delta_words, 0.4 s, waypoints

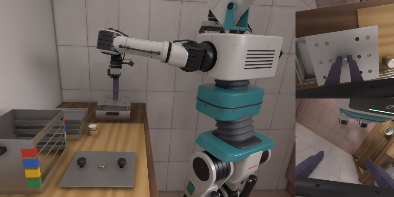R 348 68 1094, 0 100 0, -89 0 -46, 128. L -172 327 1042, -3 100 -4, 6 -4 -100, 21. Base. Camera 460, 1 30 95, 100 -4 0

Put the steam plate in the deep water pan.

R down 1 tipaway 0 L left 17 down 14 away 74 tipleft 1 close 21 B500500500
